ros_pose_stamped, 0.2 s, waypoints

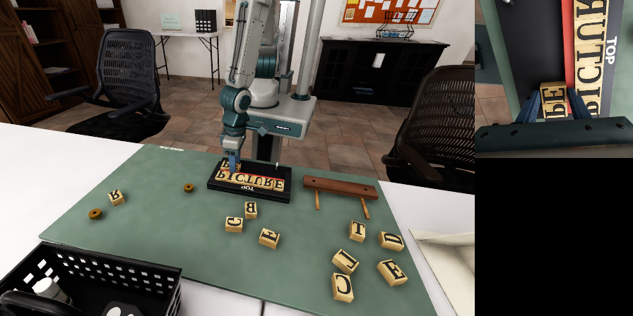R 403 33 50, 0 0 -100, 99 16 0, 46. Base. Camera 927 263 476, -75 -32 -57, -40 92 1
pose: {position: {x: 0.4030, y: 0.0327, z: 0.0500}, orientation: {x: 0.647, y: 0.762, z: -0.001, w: 0.001}}
gripper: {position: 0.0459}
base: {forward: 0.0000, left: 0.0000, turn_left: 0.000}

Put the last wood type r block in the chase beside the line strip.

pose: {position: {x: 0.4038, y: 0.0316, z: 0.0649}, orientation: {x: 0.647, y: 0.763, z: 0.001, w: 0.000}}
base: {forward: -0.0001, left: 0.0000, turn_left: 0.000}
